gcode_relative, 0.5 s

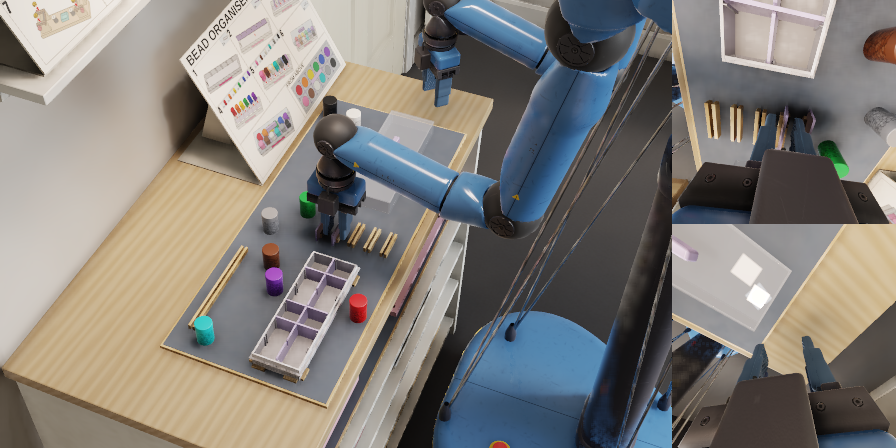R 404 -216 81, 0 0 -100, 70 -71 0, 46. L 455 177 38, 0 0 -100, 100 -1 0, 22. Base. Camera -40 1305 1344, 28 -63 -72, -92 -40 -1

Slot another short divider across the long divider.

T2 G91 G1 X-0.1 Y0.8 Z-3.8 A0.0 B0.0 C0.5 S0.0
